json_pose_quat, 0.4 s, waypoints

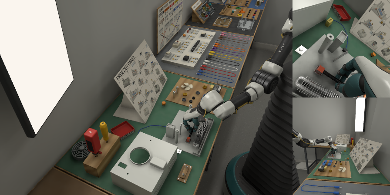R 561 -248 22, -11 15 -98, 47 -86 -18, 6, tips 15 36 125, 24 56 126, 6 57 125, -10 41 58, -22 41 53. Base. Camera 1183 322 927, -41 -65 -64, -83 55 -3
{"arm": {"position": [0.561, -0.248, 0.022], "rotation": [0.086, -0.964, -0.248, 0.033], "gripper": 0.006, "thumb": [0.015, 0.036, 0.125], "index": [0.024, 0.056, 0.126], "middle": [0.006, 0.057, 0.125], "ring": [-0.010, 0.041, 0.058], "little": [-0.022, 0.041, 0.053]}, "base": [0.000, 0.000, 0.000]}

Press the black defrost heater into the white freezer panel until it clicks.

{"arm": {"position": [0.561, -0.249, 0.020], "rotation": [0.087, -0.964, -0.248, 0.034], "gripper": 0.012, "thumb": [0.015, 0.031, 0.125], "index": [0.024, 0.060, 0.126], "middle": [0.006, 0.061, 0.125], "ring": [-0.010, 0.042, 0.058], "little": [-0.021, 0.041, 0.052]}}
